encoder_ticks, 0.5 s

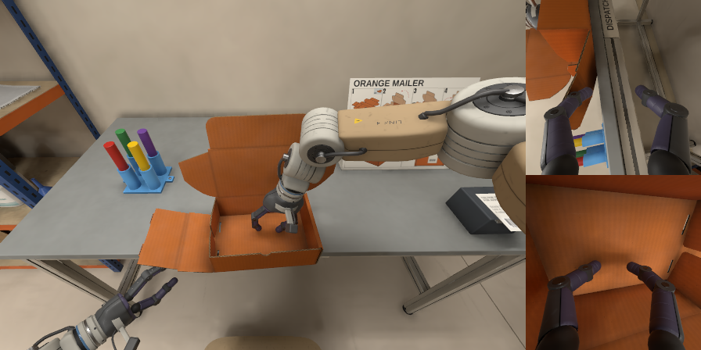R joints 98 4 -110 83 -56 11 79, 403 -17 805, -1 26 -97, -6 96 26, 38, tips 0 -27 146, 0 28 147. L joints -15 62 -55 111 30 18 32, 300 229 759, 74 -64 -19, -14 13 -98, 64, tips 0 41 146, 0 -39 146. Torso joints 428. Base. Head 0 45. Camera 106 1 1299, 71 0 -71, 0 -100 0
3167,2092,792,2992,1413,2177,2942,38,0,-27,146,0,28,147,1881,2749,1423,3307,2385,2253,2416,64,0,41,146,0,-39,146,428,0,0,2048,2047,2559

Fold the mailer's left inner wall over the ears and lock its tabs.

3150,2108,790,3003,1436,2161,2933,48,0,-36,148,0,28,147,1936,2895,1459,3528,2276,2070,2456,66,0,41,146,0,-42,146,427,0,0,2048,2048,2559
